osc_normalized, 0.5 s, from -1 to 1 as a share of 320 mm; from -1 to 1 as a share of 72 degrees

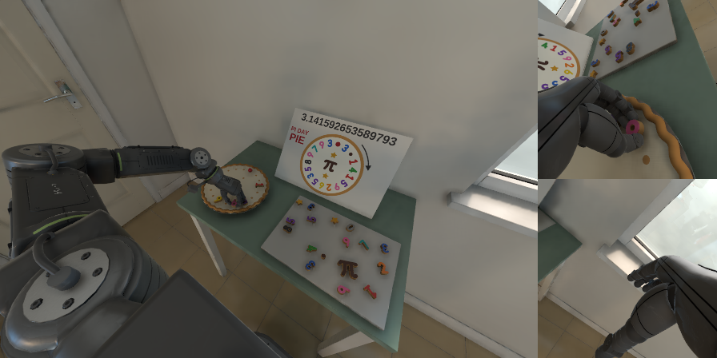R 522 -318 328, 0 0 -100, 100 0 0, 81, tips 13 -10 103, 18 89 104, 3 90 105, -11 90 102, -24 88 86. L 401 393 54, 0 0 -100, -46 89 0, 15, tips 13 -26 104, 20 -53 105, 6 -53 106, -8 -35 50, -18 -34 46. Base. Camera 121 47 583, 59 41 -69, 57 -82 0

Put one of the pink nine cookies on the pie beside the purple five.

[0.000, 0.000, 0.000, 0.000, 0.000, 0.000, -1.00, 0.000, 0.000, 0.000, 0.000, 0.000, 0.000, 0.000, 0.000, 0.000, 0.000, 0.000, 0.000, 0.000, 0.000, 0.000, 0.000, -0.001, 0.006, 0.000, 0.000, 0.000, 0.58, 0.001, 0.022, 0.005, 0.000, -0.013, 0.002, 0.001, -0.014, 0.006, 0.000, 0.000, 0.000, 0.000, 0.000, 0.000, 0.000, 0.000, 0.000]
